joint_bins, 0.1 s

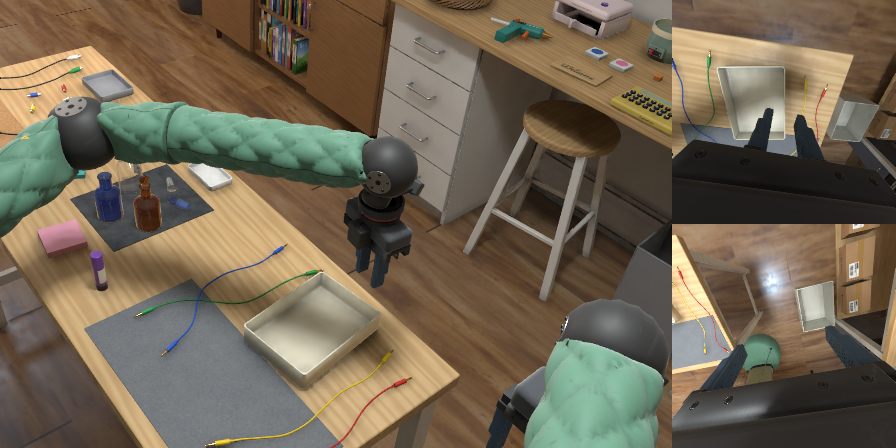R joints -19 129 29 99 126 -88 24, 698 -477 319, 0 0 -100, 0 -100 0, 110. L joints 102 18 -88 77 100 -98 55, 870 -43 176, -1 0 -100, -10 -100 0, 30. Torso joints 508. Camera 253 -601 968, 53 55 -64, 77 -64 8

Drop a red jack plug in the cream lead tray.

128 128 128 128 128 128 128 255 125 122 128 125 126 131 129 71 128
